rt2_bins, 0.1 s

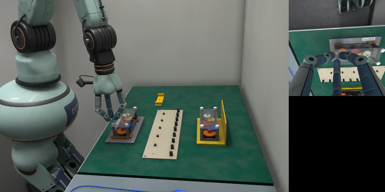R 263 -199 91, 0 0 -100, 67 74 0, 11, tips 0 -14 146, 12 7 146, -11 7 146. Base. Camera 426 -980 475, -6 92 -38, 100 3 -8

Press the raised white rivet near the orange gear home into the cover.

0 128 128 129 128 128 128 230 128 128 128 128 128 128 128 128 128 128 128 128
